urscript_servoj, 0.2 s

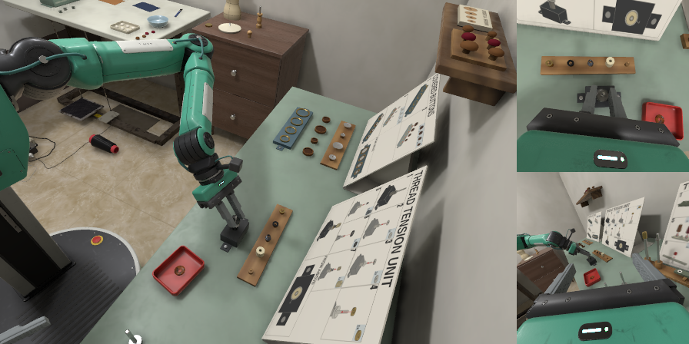R joints 43 47 -52 117 -74 24 -32, 551 -38 207, 30 95 -7, 94 -30 -17, 110. L joints 39 78 -54 129 -138 61 58, 529 378 74, 61 0 -79, 1 -100 0, 23. Torso joints 537. Camera 795 40 695, -37 59 -72, 79 60 8
servoj([0.7500, 0.8138, -0.9047, 2.0487, -1.2962, 0.4131, -0.5590]) # right
rq_move(0) # right
servoj([0.6753, 1.3696, -0.9370, 2.2517, -2.4035, 1.0697, 1.0181]) # left
rq_move(202) # left
set_torso([0.537])

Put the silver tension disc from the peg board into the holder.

servoj([0.6681, 1.3677, -0.9405, 2.2485, -2.4143, 1.0640, 1.0222]) # left
rq_move(254) # left
